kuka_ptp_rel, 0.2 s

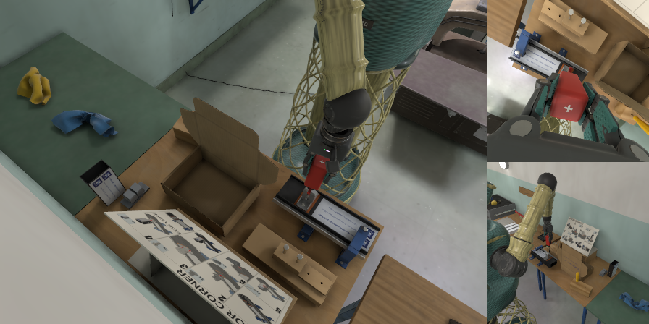R joints 137 -6 32 107 -31 -37 47, 653 83 315, 1 -2 -100, 10 -99 2, 42. Torso joints 827. Base. Camera 1102 125 988, -46 -27 -84, -51 86 0

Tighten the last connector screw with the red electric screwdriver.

PTP_REL {A1 2.01, A2 0.80, A3 1.30, A4 0.18, A5 1.12, A6 -2.37, A7 -0.41}
GRIP(31.6)
SET_base({forward -0.4, left 0.0, turn_left -0.01})
